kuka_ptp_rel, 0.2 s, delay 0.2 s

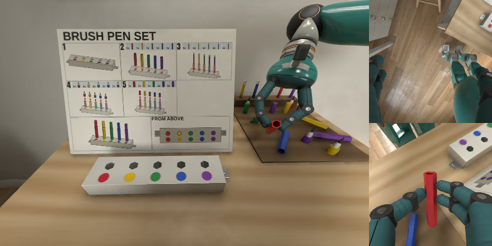R joints 31 68 -26 93 112 -100 -10, 324 -314 102, -41 55 -73, 82 57 -3, 13, tips 0 -14 146, 12 16 146, -12 16 146. L joints 6 129 22 107 -47 94 -60, 314 358 418, 0 -1 -100, 1 -100 1, 126, tips 0 75 145, 12 -74 147, -12 -74 147. Torso joints 486. Base. Head -24 37. Camera 188 -35 277, 73 -33 -60, -41 -91 0

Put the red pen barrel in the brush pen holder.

R: PTP_REL {A1 -9.48, A2 -1.32, A3 5.99, A4 2.31, A5 7.16, A6 8.89, A7 2.23}
R: GRIP(0.6)
L: PTP_REL {A1 -0.10, A2 0.06, A3 0.02, A4 -0.06, A5 0.03, A6 -0.05, A7 -0.06}
